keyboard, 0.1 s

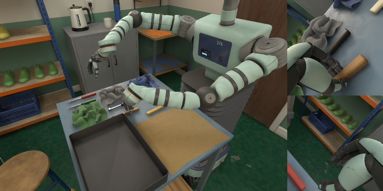R -286 444 790, -16 97 -17, -73 0 68, 38, tips 13 14 105, 18 64 105, 3 64 105. L -77 561 615, 0 100 0, 50 0 -86, 11, tips 12 -26 104, 18 -48 106, 3 -50 105. Base. Camera 576, -1 60 80, 100 1 0

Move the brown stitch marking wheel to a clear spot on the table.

L> d1 r5 w1 x11
